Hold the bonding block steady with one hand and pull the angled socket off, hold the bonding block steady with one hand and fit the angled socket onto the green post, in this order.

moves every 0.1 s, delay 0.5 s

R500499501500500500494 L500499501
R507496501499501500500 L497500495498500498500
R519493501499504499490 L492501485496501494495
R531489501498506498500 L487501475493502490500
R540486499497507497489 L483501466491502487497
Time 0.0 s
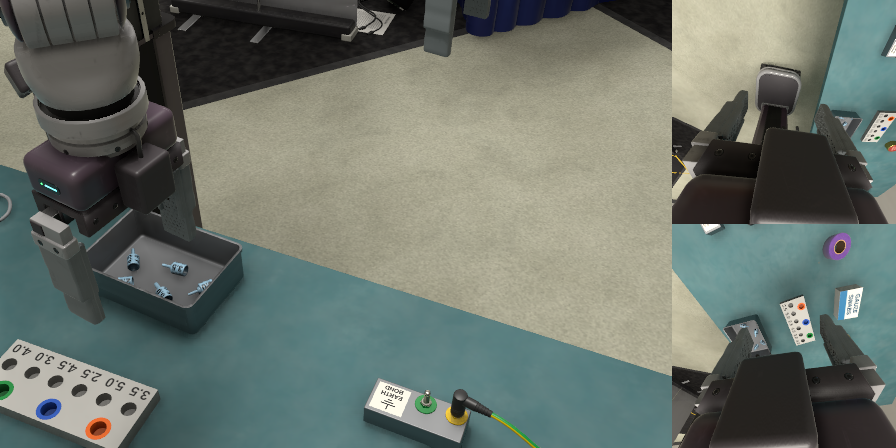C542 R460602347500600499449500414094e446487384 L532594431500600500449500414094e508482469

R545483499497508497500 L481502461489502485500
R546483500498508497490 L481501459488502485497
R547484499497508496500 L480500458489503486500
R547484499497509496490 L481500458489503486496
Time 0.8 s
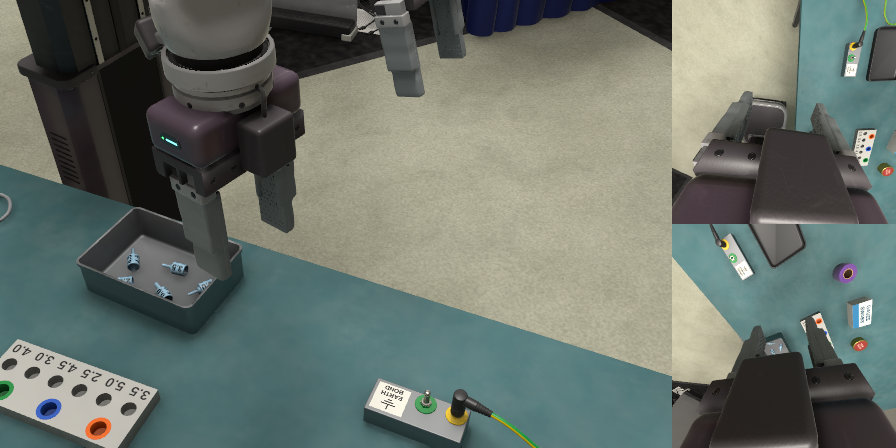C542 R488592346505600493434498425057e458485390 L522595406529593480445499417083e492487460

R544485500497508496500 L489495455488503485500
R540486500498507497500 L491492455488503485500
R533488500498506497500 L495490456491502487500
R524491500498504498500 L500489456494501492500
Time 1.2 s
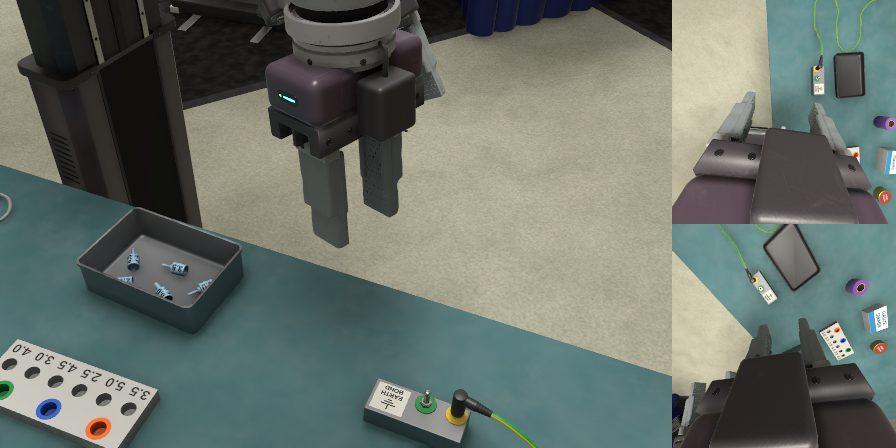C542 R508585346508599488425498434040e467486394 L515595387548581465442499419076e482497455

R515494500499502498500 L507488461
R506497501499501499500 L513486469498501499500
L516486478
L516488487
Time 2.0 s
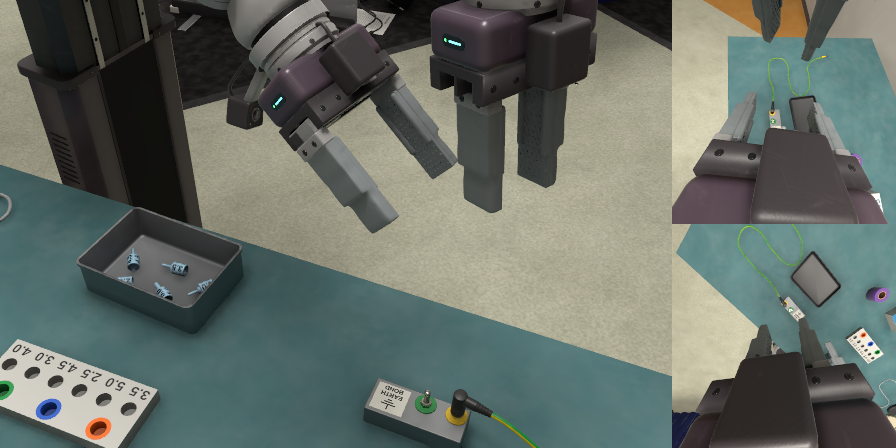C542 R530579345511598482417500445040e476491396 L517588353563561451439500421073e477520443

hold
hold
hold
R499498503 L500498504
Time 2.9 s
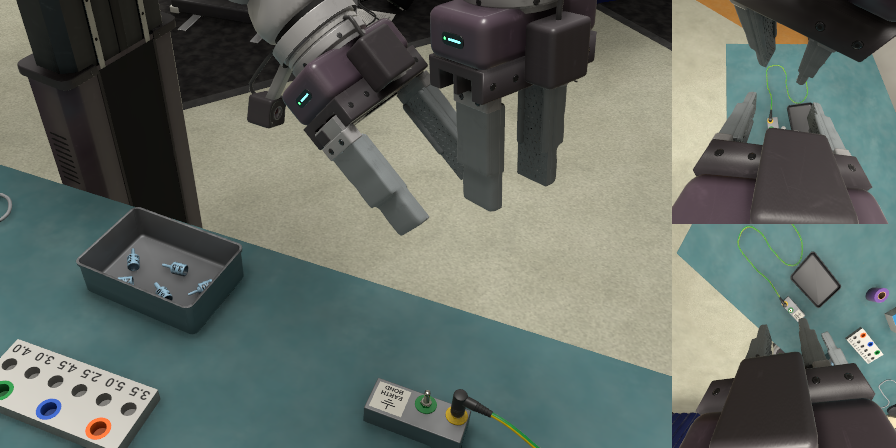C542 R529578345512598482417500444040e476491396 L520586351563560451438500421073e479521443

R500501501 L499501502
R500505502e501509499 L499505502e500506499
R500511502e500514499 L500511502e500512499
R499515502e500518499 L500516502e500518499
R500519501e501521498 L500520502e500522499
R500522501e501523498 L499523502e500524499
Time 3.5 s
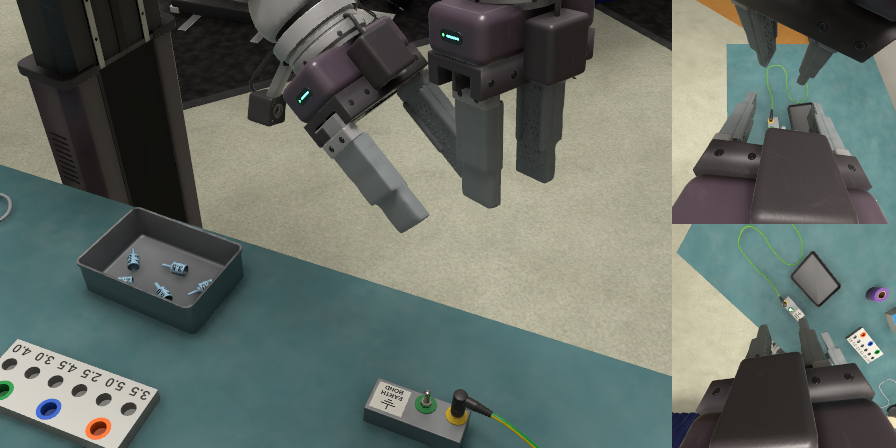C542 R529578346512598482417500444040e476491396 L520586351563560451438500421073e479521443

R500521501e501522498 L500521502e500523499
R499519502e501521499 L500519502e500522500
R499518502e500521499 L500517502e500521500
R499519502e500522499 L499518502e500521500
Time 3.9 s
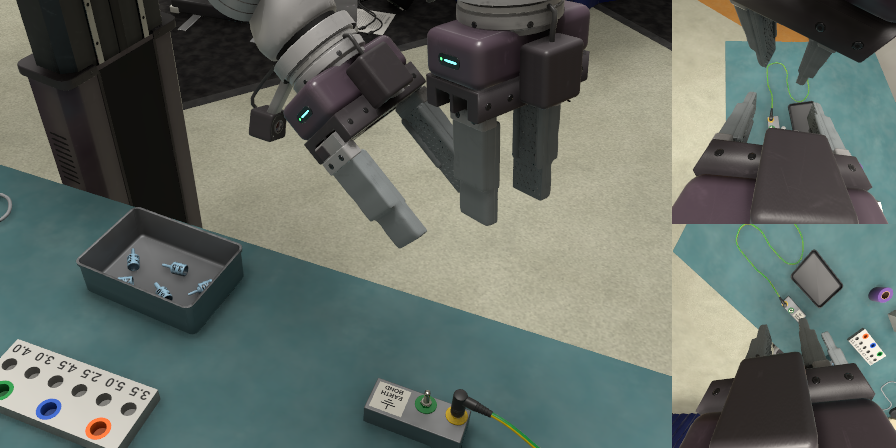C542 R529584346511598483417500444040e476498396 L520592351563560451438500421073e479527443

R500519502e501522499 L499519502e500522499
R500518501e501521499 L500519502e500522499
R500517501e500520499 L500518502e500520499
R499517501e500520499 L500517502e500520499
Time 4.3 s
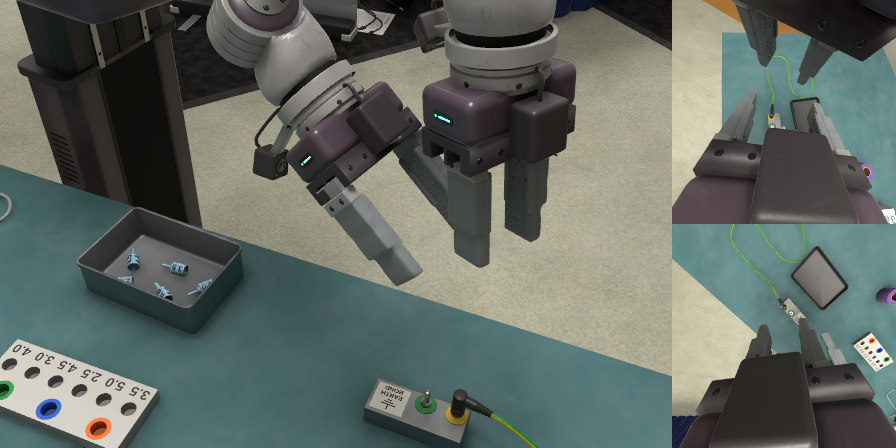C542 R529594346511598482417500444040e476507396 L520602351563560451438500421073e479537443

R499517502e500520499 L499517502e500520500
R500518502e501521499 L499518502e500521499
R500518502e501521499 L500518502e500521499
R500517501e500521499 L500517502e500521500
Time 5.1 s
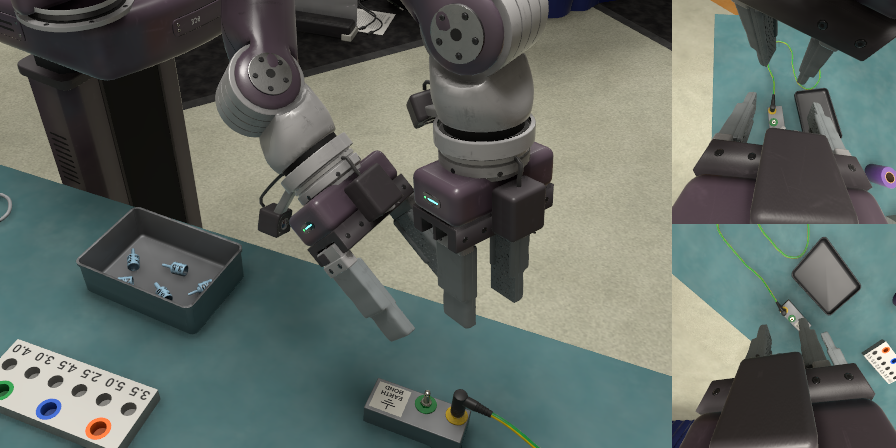C542 R529611346511598482417500444040e476524396 L519619352563560451438500421073e479554442

R500516501e500519499 L500517502e500519499
R500516501e500519499 L499516502e500519499
R499516501e500519499 L499516502e500519500
R499516502e500519499 L500516501e500519499
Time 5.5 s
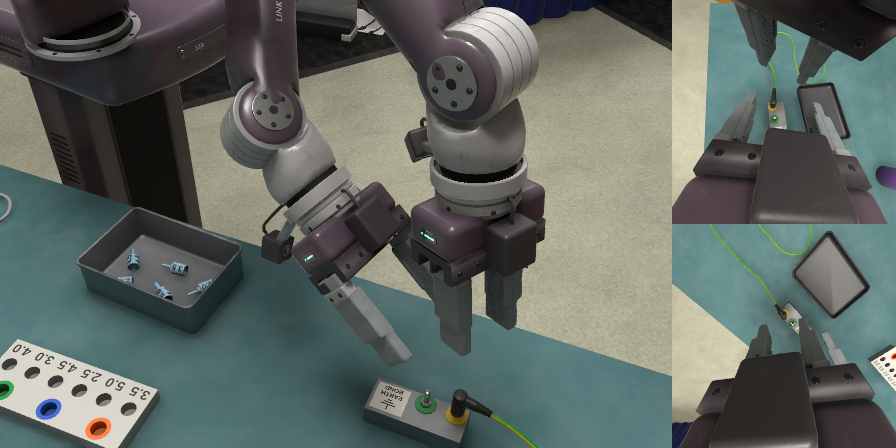C542 R529620346511598482417500444040e476532396 L519627351563560451438500421073e479562442

R500515502e500519499 L500516501e501519499
R500512501e500517500 L500512502e500516500
R500507501e500512500 L500506502e500511500
L500502502
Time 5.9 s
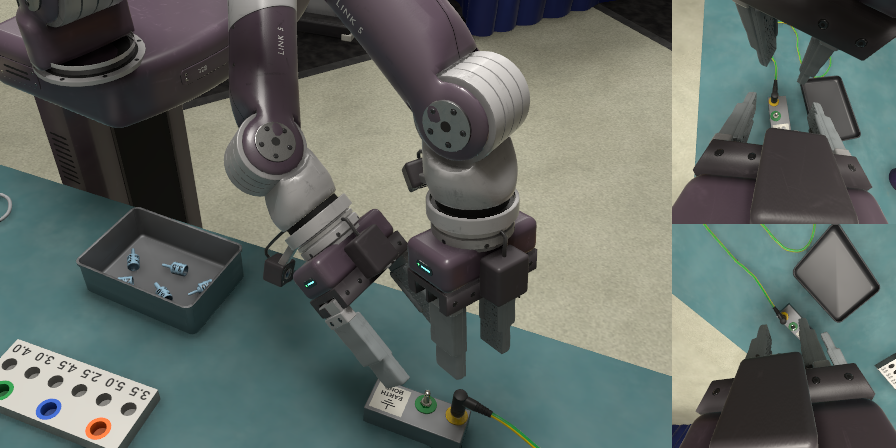C542 R530628346511598482417500444040e476540396 L519635352563560451438500421073e479570443

hold
hold
hold
hold
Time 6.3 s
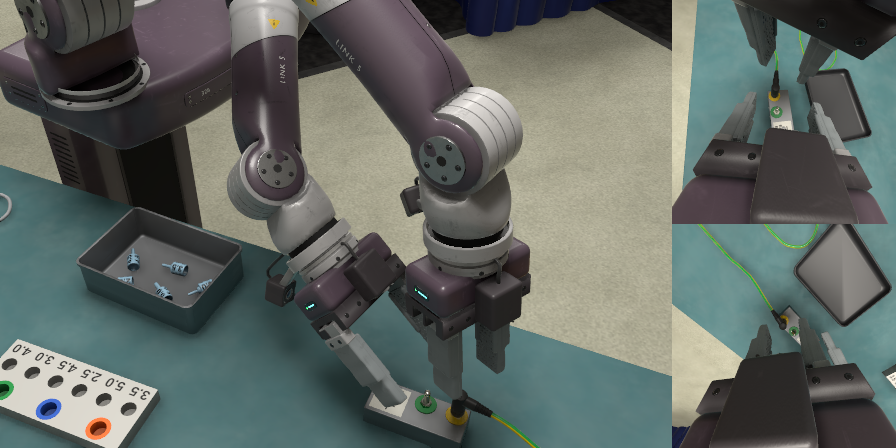C542 R529634346511598482417500444040e476547396 L520641352563560451438500421073e479576443

R500502500500501500494 L505505497500500500497
R502505499 L510512493
R503509499 L511518492
R502511499500501500500 L509520494
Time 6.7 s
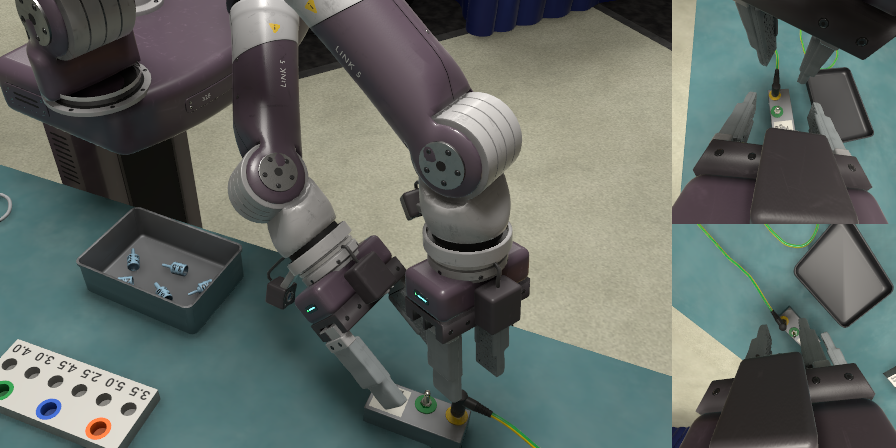C542 R530634346511598482417500444040e476547396 L520642352563560451438500421073e479576443

R500512500 L506518497
R500511501 L503516499500500499494
R500509502 L501512500
R500505501 L500508501
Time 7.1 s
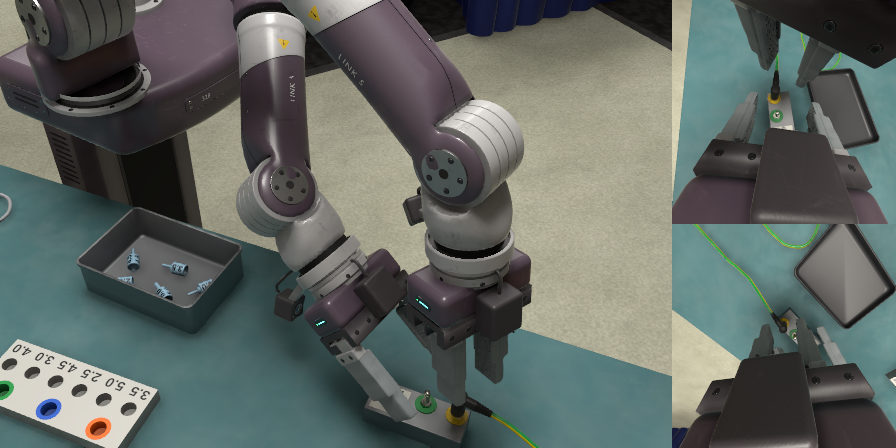C542 R530637345511598483416500445034e477549395 L523647349563561451439500421070e481584441

R500502501
hold
hold
R499498502 L500499502499500500460
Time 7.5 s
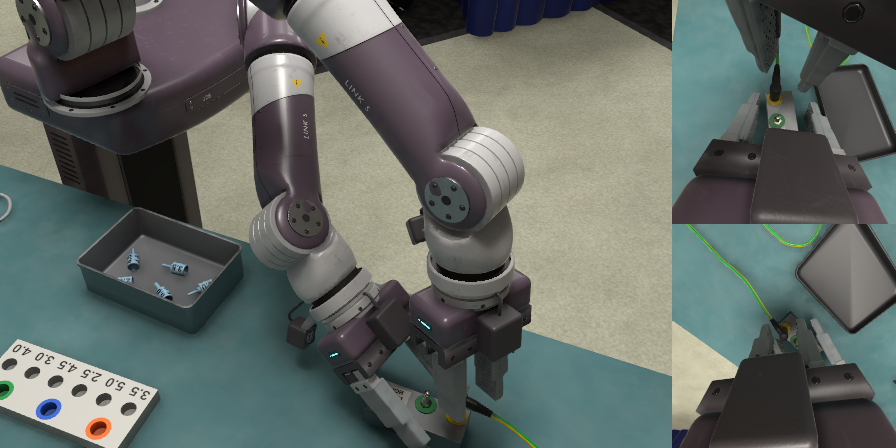C542 R531642344511598483416500446034e478552394 L525654347563561452439501421064e482596441

L500499502499500500460
L499499502500500500460
L499499502500501500461
hold
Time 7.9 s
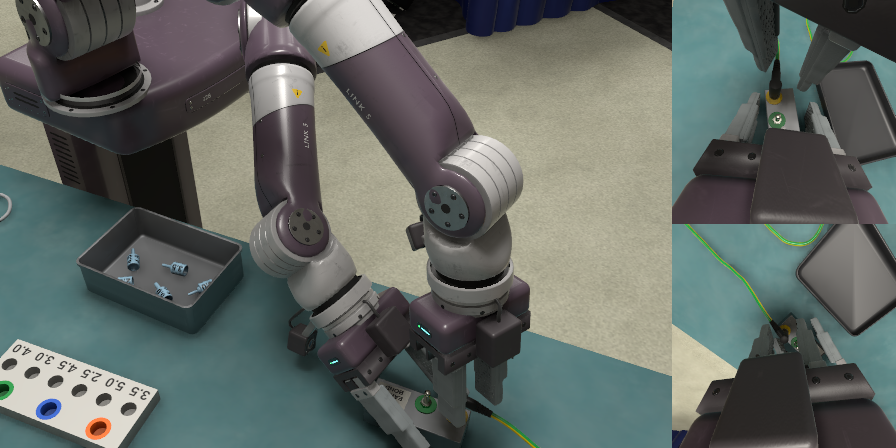C542 R531643344511598483416500446034e478553394 L525655347563560452439501421064e482597441

L500501502
L500504502
L500508502
R500500500 L500511502
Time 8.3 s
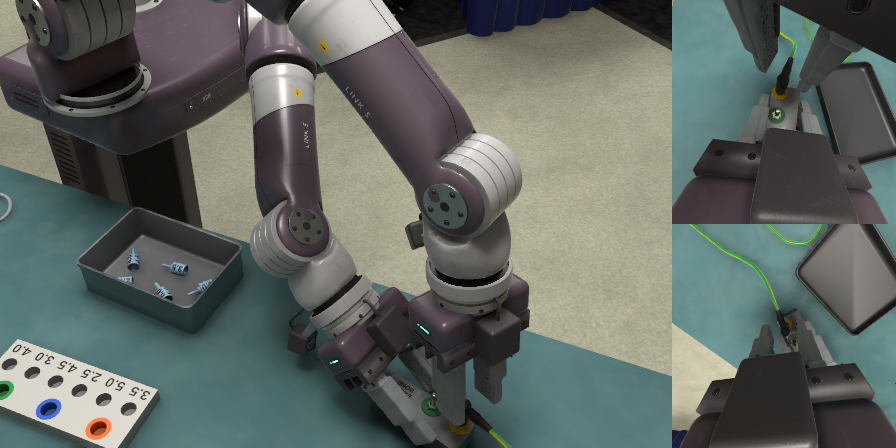C542 R531643345511598483416500446034e478552394 L525655347563560451438500421040e482596441

L500514502
L500516502
L500517503
hold
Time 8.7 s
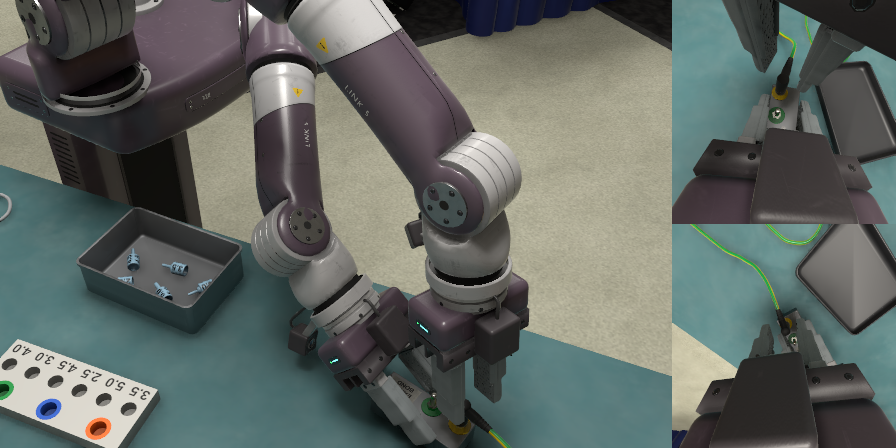C542 R531642345511598482416500446034e478552394 L525655347563560450438500421040e482598441

hold
hold
hold
hold
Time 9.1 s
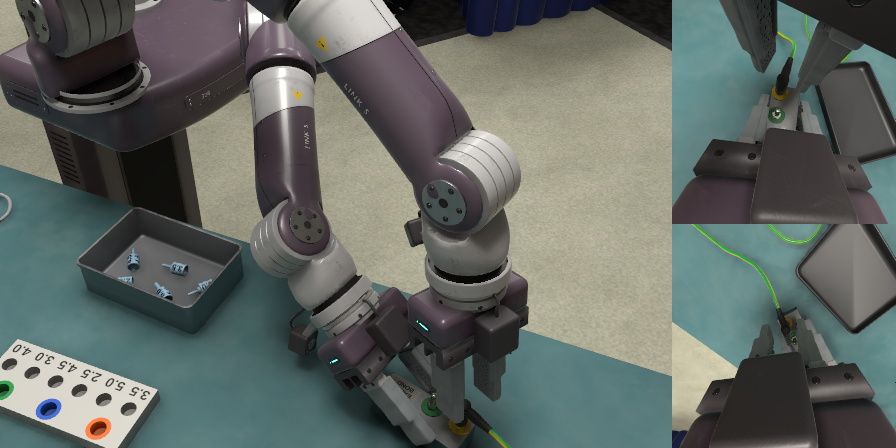C542 R530642345511598482416500446034e479553394 L525655347563559450438500421040e482600441

R501501497
R501502496
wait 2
R500506499500500500496
R500511498500500500492
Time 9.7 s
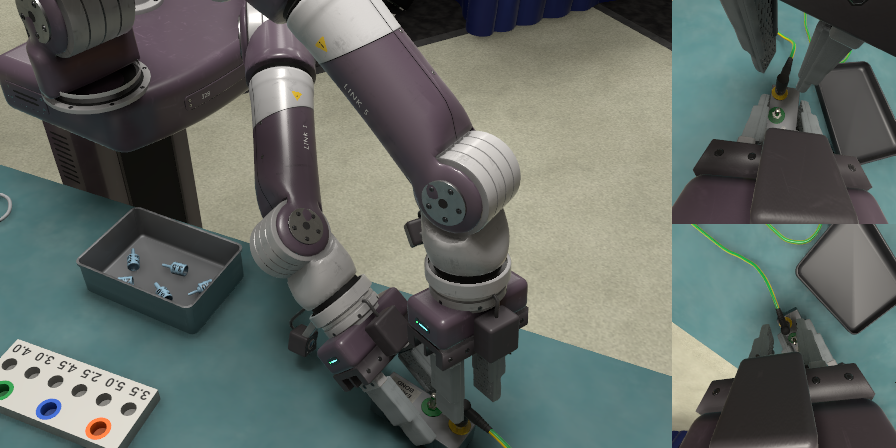C542 R531642345511598482416500446034e479553394 L525655347563559450438500421040e482600441

R500513498
R501512499 L500517502
R501510499
R500506499
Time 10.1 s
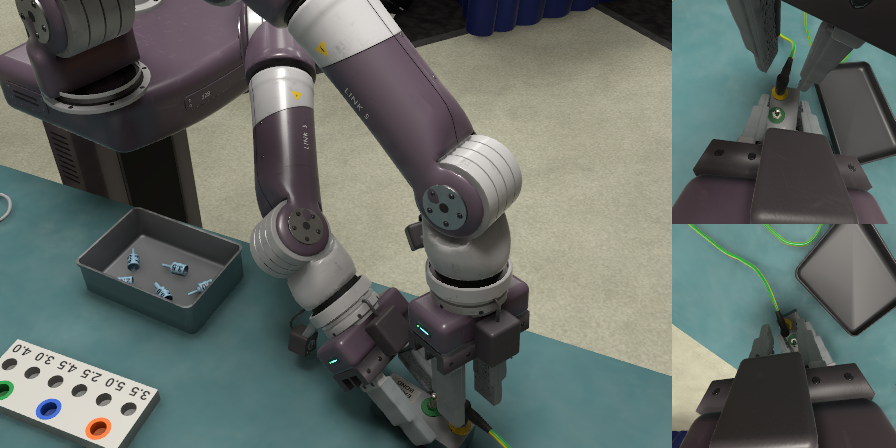C542 R531644344511598482416500446030e479554393 L525655347563559450438500421040e482600441

R500503499
R500502499501500500497
L500517503
R501501498500500500477
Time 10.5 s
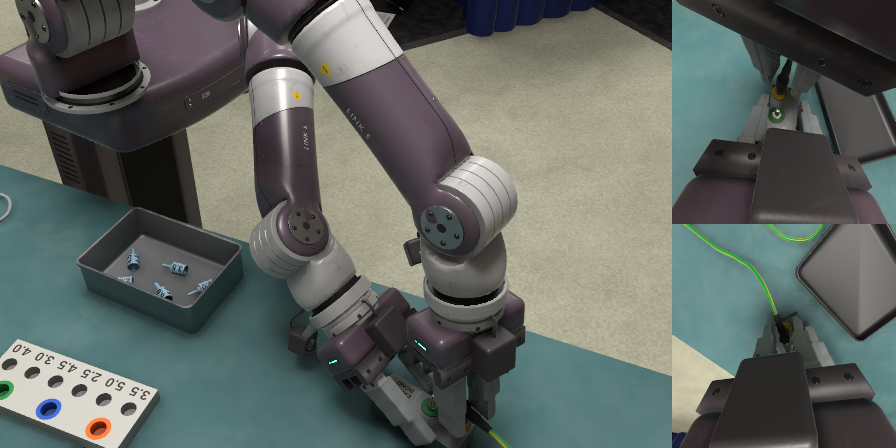C542 R531648344511598482416500446026e480557393 L525655347564559450438500421040e482601441

hold
L500517503
hold
hold
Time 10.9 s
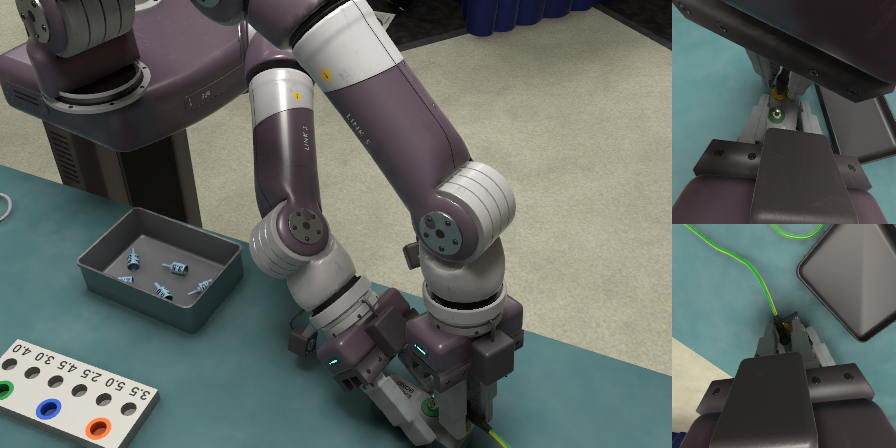C542 R531649344511598483416500446023e480558392 L525655347564559450438500421040e482600441

R500498499
R500496499
R500494499
R500491499
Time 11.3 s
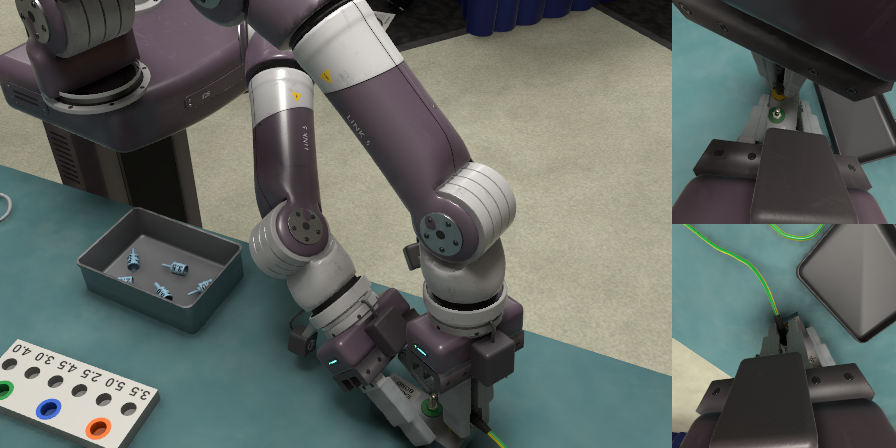C542 R531649344511598482416500446013e480558392 L525655347563559450438500422040e482600441

R501488499
R501486500
R501485500
R500489500
R500495500
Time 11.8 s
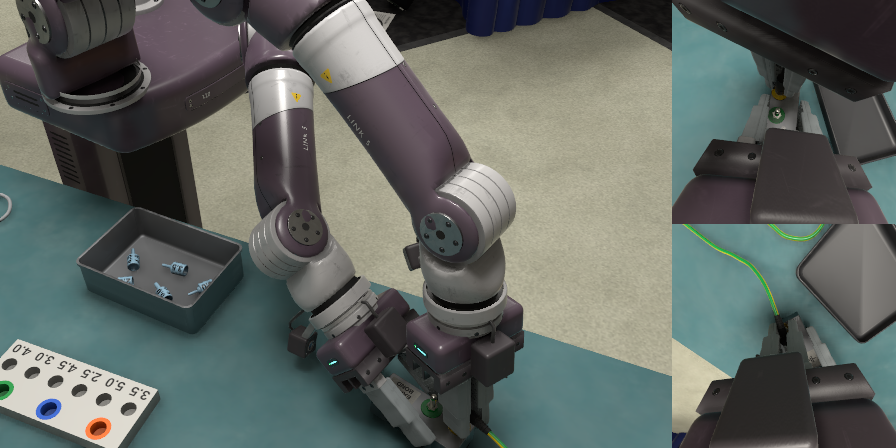C542 R531649344511598482416500446013e480557393 L525655347564559450438500421040e482600441

hold
hold
hold
hold
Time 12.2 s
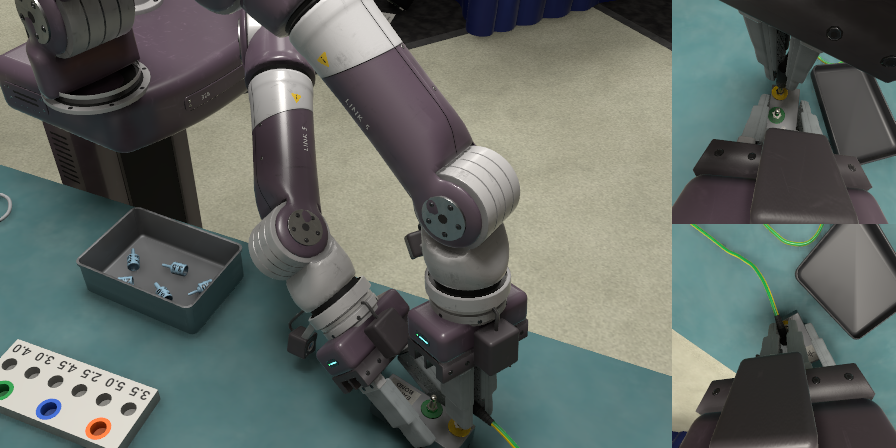C542 R531644344511598482416500446013e479554393 L525655347564559450438500421040e482601441

hold
R500500501
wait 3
L500512504
L500507504
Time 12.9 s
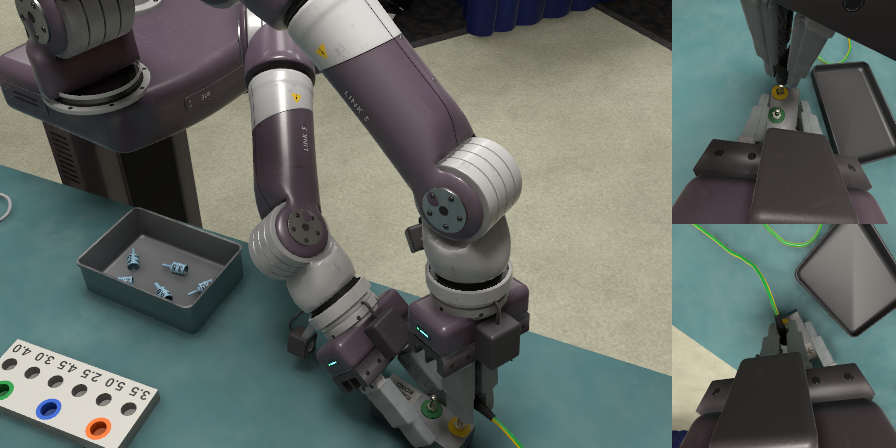C542 R531643344511598482416500446013e479554393 L525655347564559450438500421040e482600441

L500504505
L500501505501499502510
hold
L500499504501500501500
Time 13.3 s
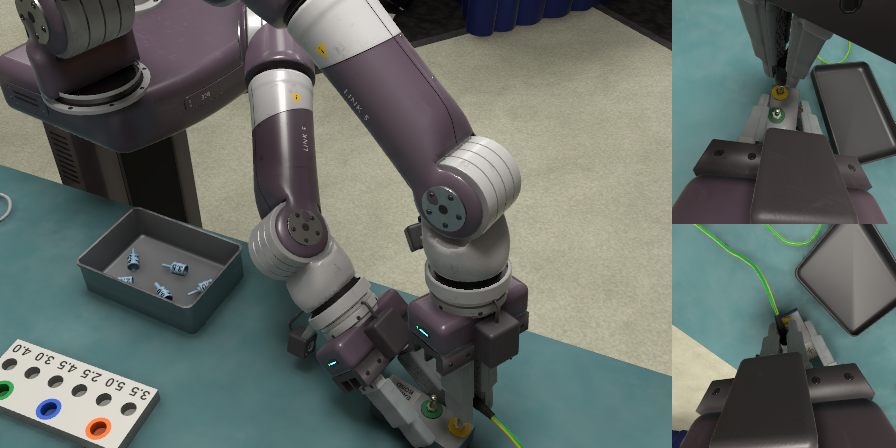C542 R531643344511598483416500446013e479554394 L525655347564559450438500422040e482600441

hold
R499499502 L499498503
R494500505 L493498507
R489499509 L487498512
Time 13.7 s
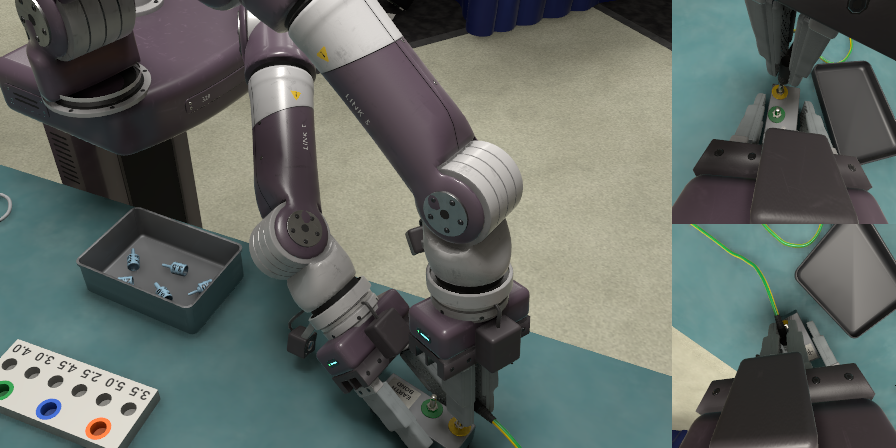C542 R531643344511598483416500446013e478553394 L525656347563560451439500421050e482597441

R487498511 L484498515
R487499511 L485498515
R492500507 L491499510
hold
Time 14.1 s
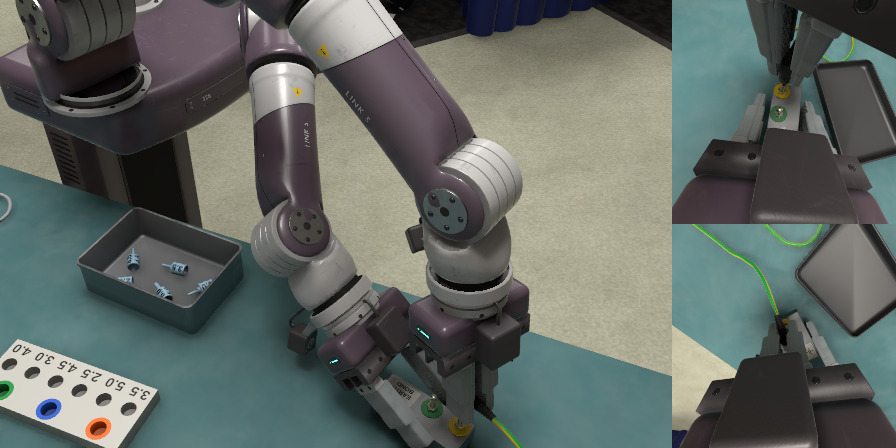C542 R530644344511598483416500446013e478552394 L524655348563560451438500421050e481594441

hold
L500500502500500500460
L499499502500500500460
L500499502500500500461
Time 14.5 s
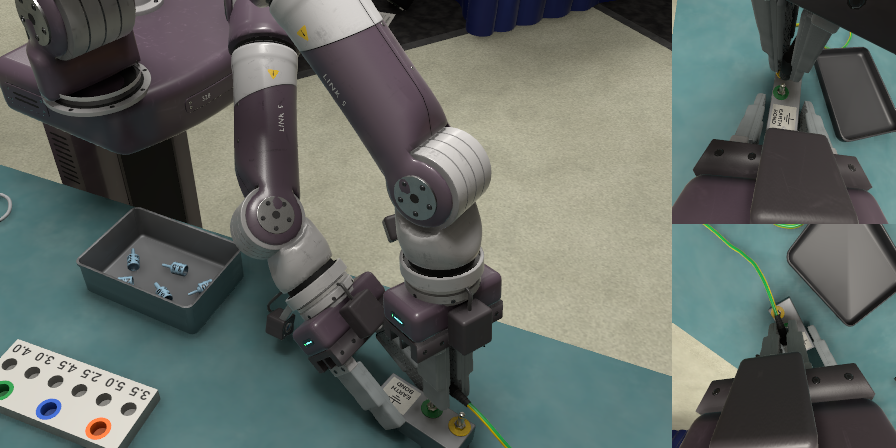C542 R525643348512598482416500446013e475548396 L518655353563560451438500421050e478587443

hold
hold
R498500502 L500501502
R497501503 L500503502
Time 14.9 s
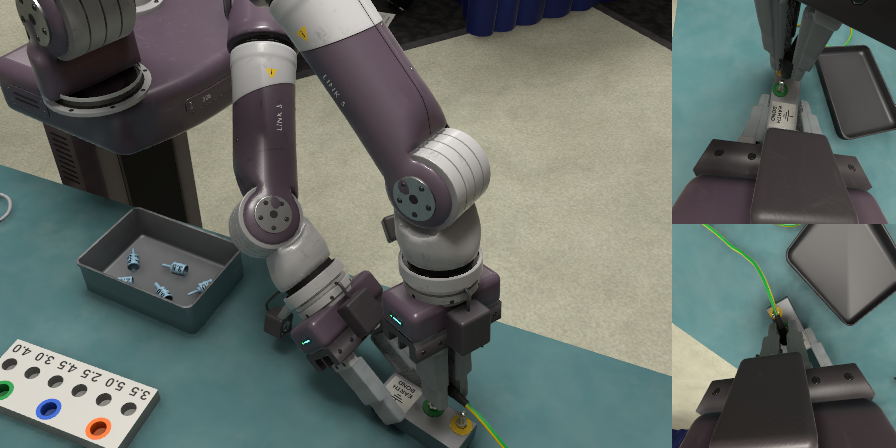C542 R525643348511598483416500446013e475548396 L518655353563560451438500421039e478587443

R498502502
R500502501
R500501501
hold
hold
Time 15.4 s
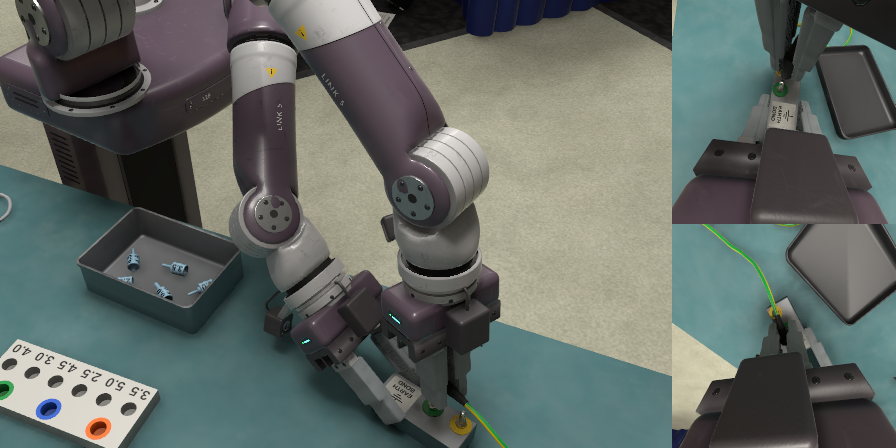C542 R525644348511598483416500446013e475548396 L518655353563560451438500421039e478587443

hold
hold
hold
hold
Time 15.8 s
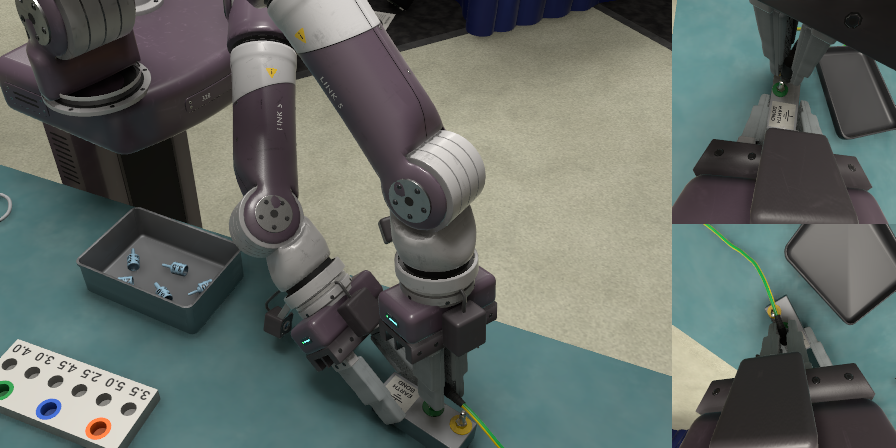C542 R524645349511598483416500446013e475548396 L518655353563560451438500421039e478587443

R499498502
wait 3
R502499501
R502500502
R501501503
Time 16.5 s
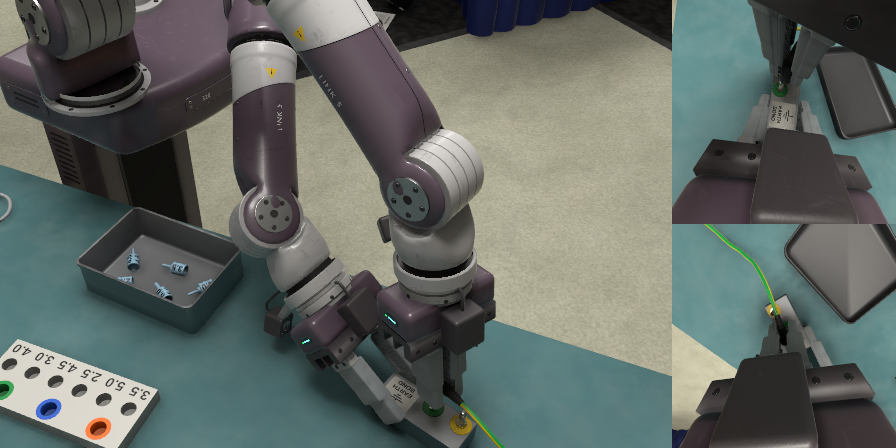C542 R524644349511598483416500446013e475548396 L518655353563560451438500421039e478587443

R500501502
R500502501
R500504501
R500504501
R500505501
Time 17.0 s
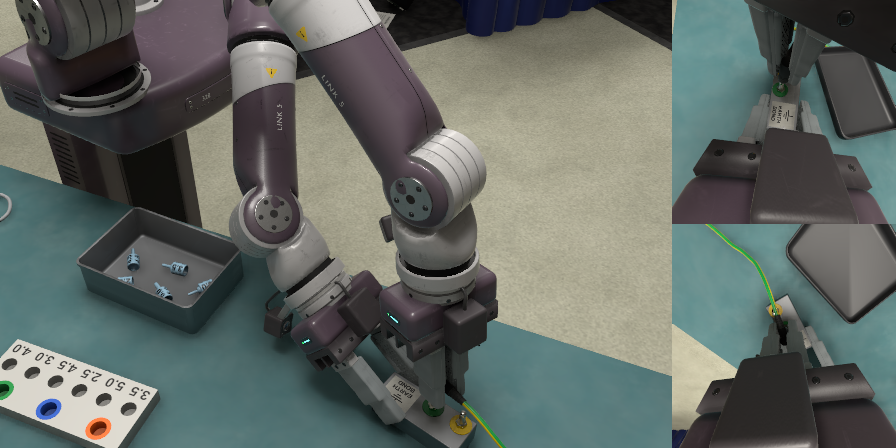C542 R525645349511598483416500446013e476548396 L518655353563560451438500421039e478587443

R500503500
hold
hold
hold
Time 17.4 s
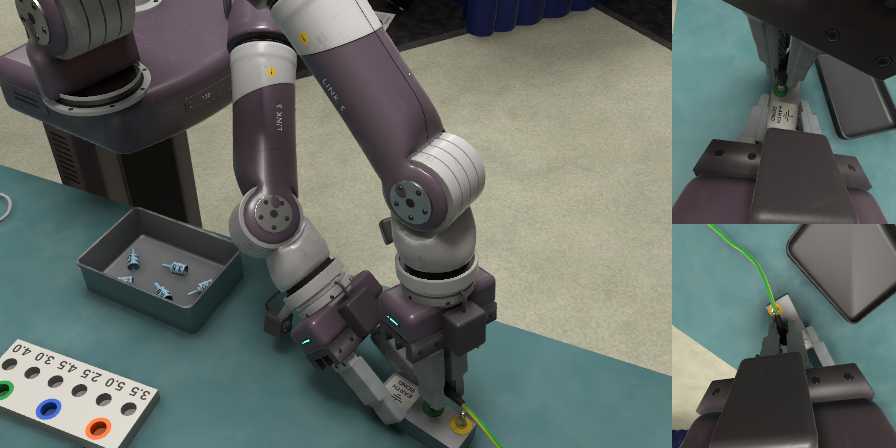C542 R525646349511598483416500446013e476549396 L518655353563560450438500421039e478587443

R501504500
R500507501
R500509500
R500512500
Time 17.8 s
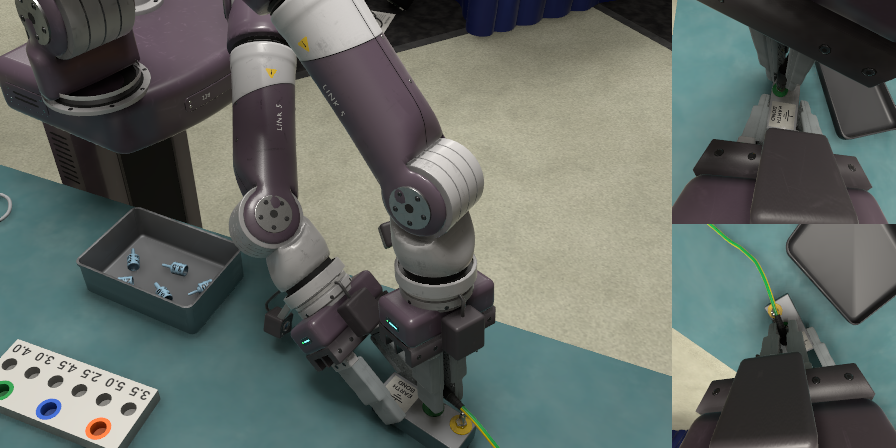C542 R525647349511598483416500446013e476550396 L518655353563560450438500421039e478587443

R500514500
R500513500
R500513501
R500512501
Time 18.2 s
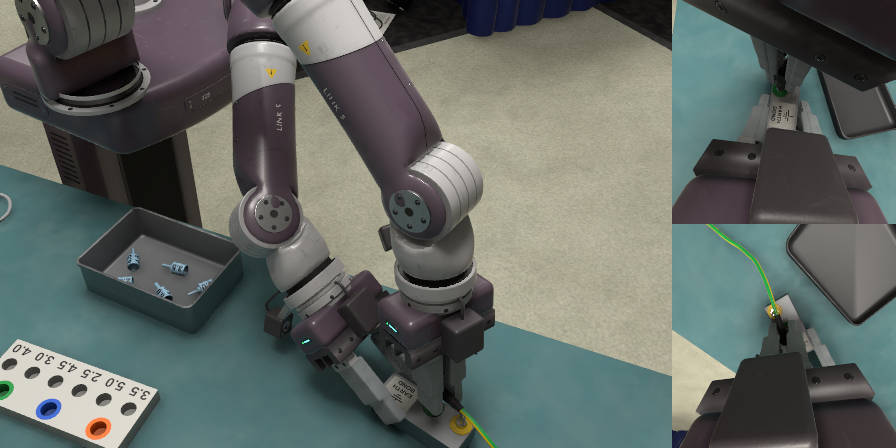C542 R525648349511598483416500446013e477551395 L518655353563560450438500421039e478587443

R500508500
R500504500
R500500500
R500497501
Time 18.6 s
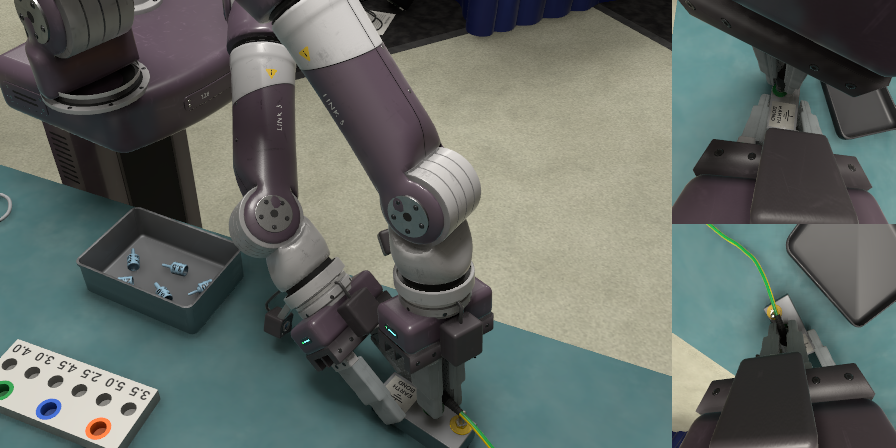C542 R525649349512598482416500446013e477552395 L518655353563560450438500421039e479588442

R500496501
hold
hold
R500498501 L500502502
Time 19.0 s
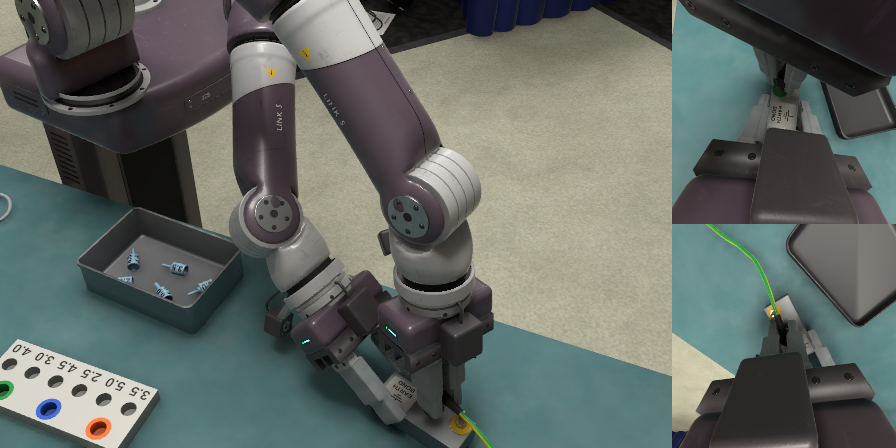C542 R525649349511598483416500446013e477551395 L518655353563560450438500421039e478587443

R500499501500500500515 L500501502500500500517
R500500501 L500500502
R500500501
hold
R499498502 L499498502500500500504
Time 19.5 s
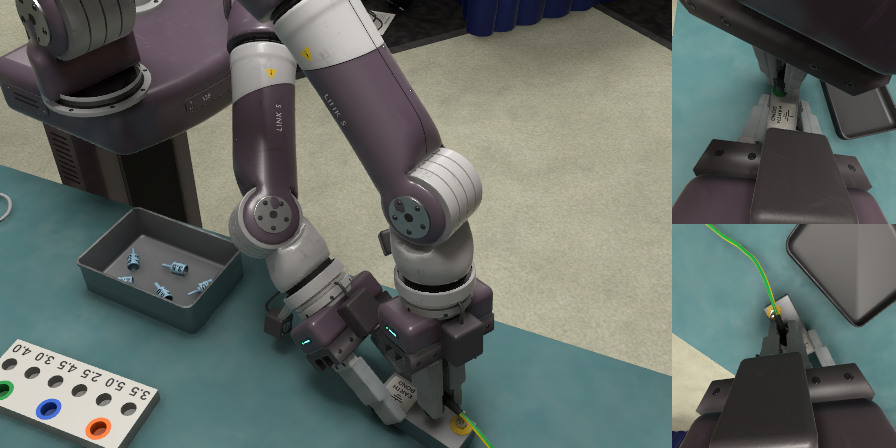C542 R525649349511598483416500446013e477551396 L518655353563560451438500421039e478587443

R499493502 L498496503
R500487501500500500506 L496492505500500500504
R500476501 L492485508
R500466501500500500506 L489479510
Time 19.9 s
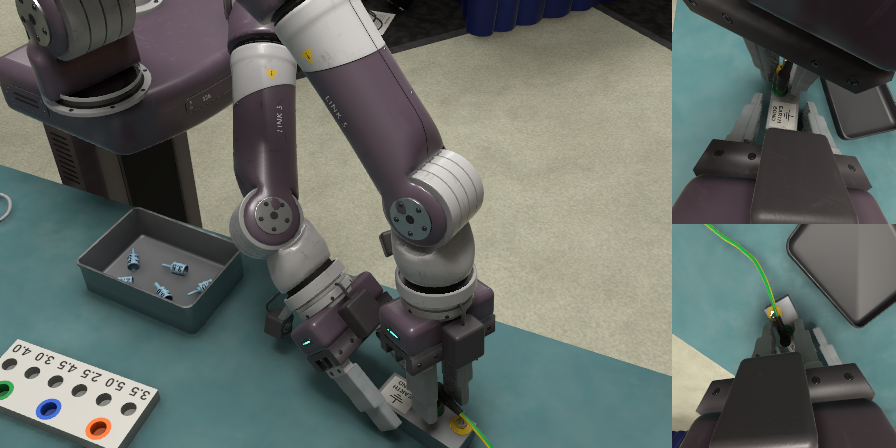C542 R525650349511598483416500446028e477551395 L518655353563560451438500421056e478587443

R499461502 L485474514
R500462502 L484472515
R500469501 L487476512
R500479500 L491483508
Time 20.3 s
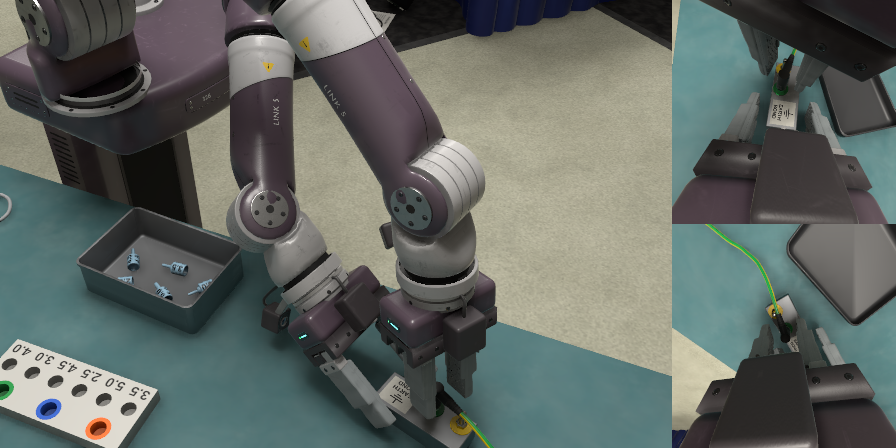C542 R525644349511598483416500446034e475548397 L516652354563560451438500421064e477582444

R500490500 L496491505
hold
hold
hold
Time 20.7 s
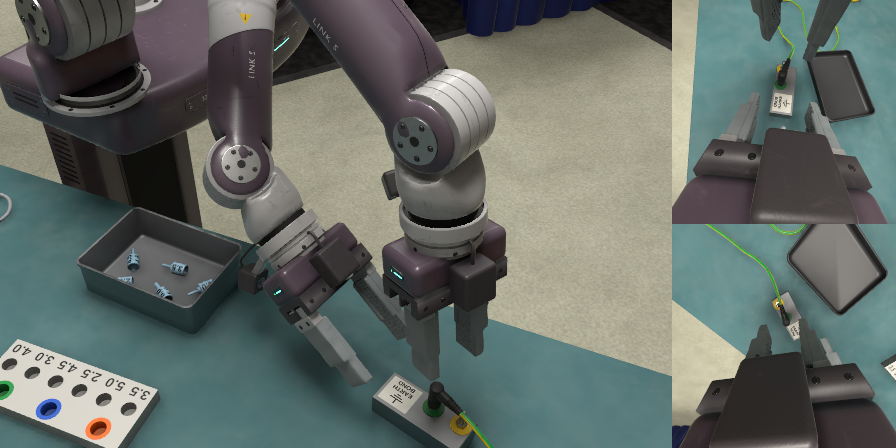C542 R525628349511598483416500446040e472540400 L510641359563560450438500422064e474570447

hold
hold
L499499501
R499498502 L499499500
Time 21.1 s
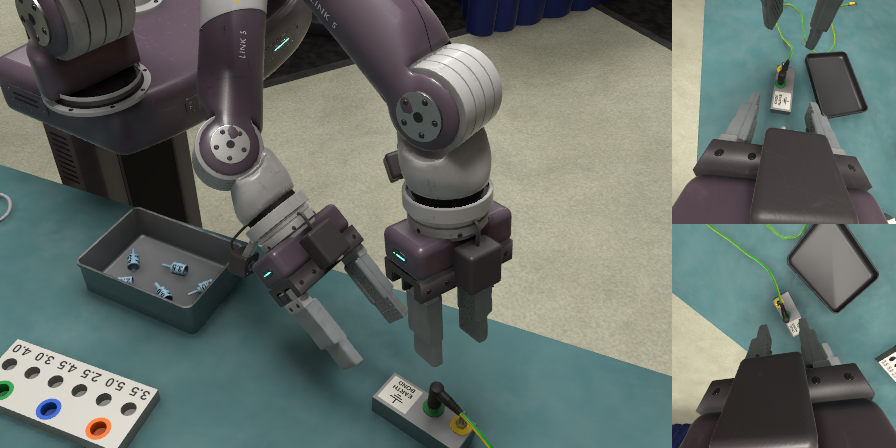C542 R525626349511598483416500446040e472539400 L509639360563560451438500421064e473568448

hold
R500499502
hold
hold
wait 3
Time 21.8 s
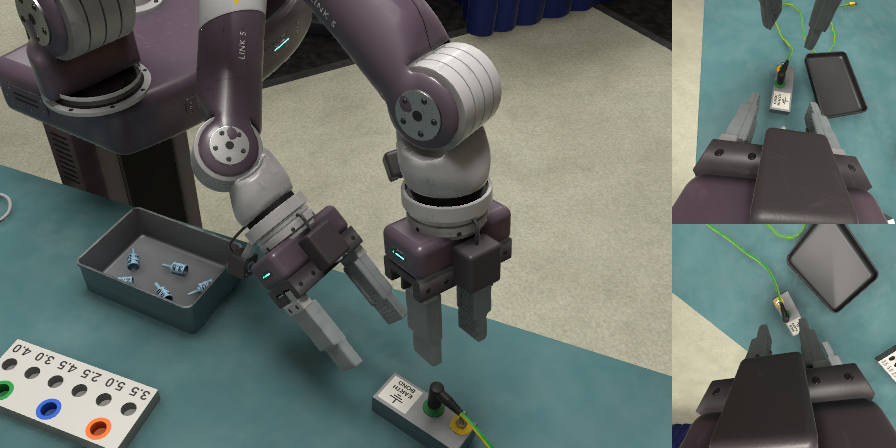C542 R525626349511598483416500446040e471539400 L509639360563560451438500421064e473568448

hold
hold
hold
hold
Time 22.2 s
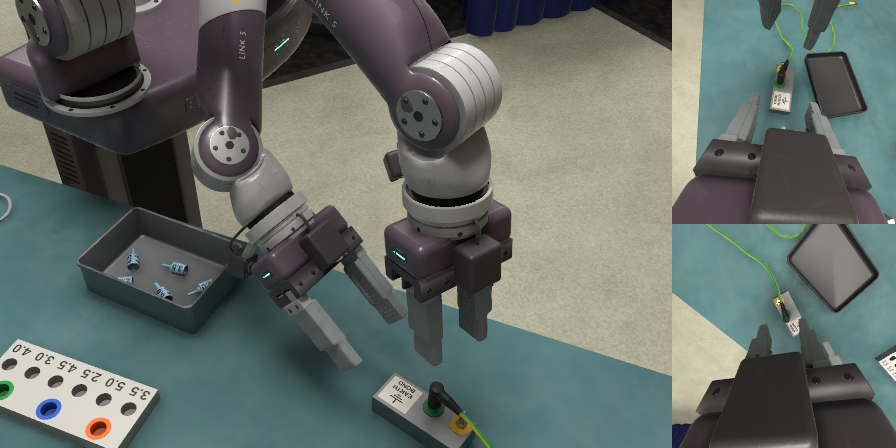C542 R525626349511598483416500446040e472539400 L509639360563560451438500421064e473568448

hold
hold
hold
hold
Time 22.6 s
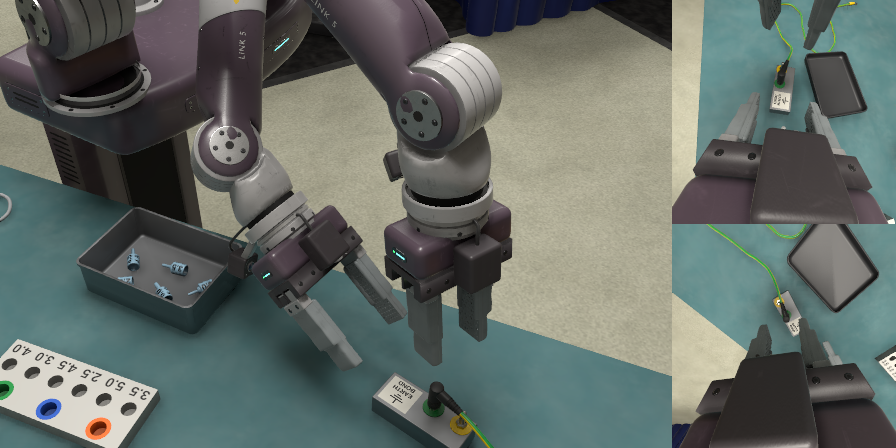C542 R525626349511598483416500446040e472539400 L509639360563560451438500421064e473568448

done
